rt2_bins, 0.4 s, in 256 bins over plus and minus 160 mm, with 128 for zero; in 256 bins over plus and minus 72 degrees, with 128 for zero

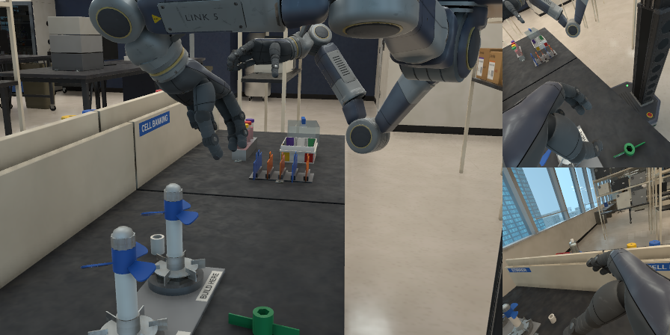R 535 -87 365, -2 85 -52, 94 19 27, 96, tips 15 -12 123, 21 106 124, 4 106 125, -13 107 122, -28 104 102. L 344 420 283, -34 -1 -94, -2 100 -1, 50, tips 16 -14 124, 24 -79 125, 6 -79 125, -10 -40 66, -22 -39 59. Base. Camera 15 1046 438, 40 -88 -26, -91 -42 1

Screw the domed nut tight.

1 128 128 128 128 128 128 0 128 128 128 128 128 128 128 128 128 128 128 128 128 128 128 128 128 128 128 128 128 122 128 128 128 128 128 128 128 128 128 128 128 128 128 128 128 128 128 128
